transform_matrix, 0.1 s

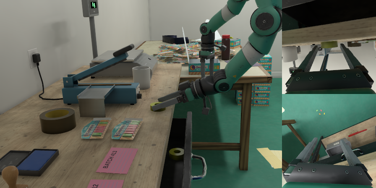R 391 -239 895, 0 0 -100, 0 100 0, 80. L 309 293 921, 86 35 -37, -38 92 0, 78. Base. Camera -329 1140 1279, 62 -73 -29, -77 -63 -6
right matrix: -1.000 0.000 0.002 0.391 0.000 1.000 -0.001 -0.239 -0.002 -0.001 -1.000 0.895; gripper: 0.080
left matrix: -0.344 -0.382 0.858 0.309 -0.146 0.924 0.353 0.293 -0.928 -0.004 -0.373 0.921; gripper: 0.078
base: 0.000 0.000 0.000

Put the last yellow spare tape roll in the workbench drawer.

right matrix: -1.000 0.000 0.001 0.391 0.000 1.000 0.000 -0.239 -0.001 0.000 -1.000 0.894
left matrix: -0.348 -0.383 0.856 0.312 -0.148 0.924 0.353 0.295 -0.926 -0.004 -0.378 0.916
